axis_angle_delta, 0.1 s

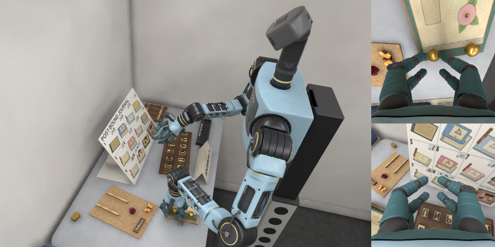R 482 -82 197, 71 27 -65, 36 -93 0, 16, tips 19 -16 131, 19 16 131, -19 16 131, -19 -16 131. L 335 195 49, 1 7 -100, -99 17 0, 27, tips 19 22 131, 19 -22 131, -19 -21 131, -19 21 131. Base. Camera 254 830 1083, 9 -76 -64, -98 -19 9

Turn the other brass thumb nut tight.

right position: 0.0 0.0 0.0; thumb: 0.0 0.0 0.0; middle: 0.0 0.0 0.1
left position: -1.1 -0.2 0.1; rotation: 0.01 -0.01 1.00 36.5; gripper: 2.7; thumb: 0.0 0.1 0.0; index: 0.0 0.0 0.0; middle: 0.0 0.0 0.0; ring: 0.0 -0.1 0.0
base: 0.0 0.0 0.0
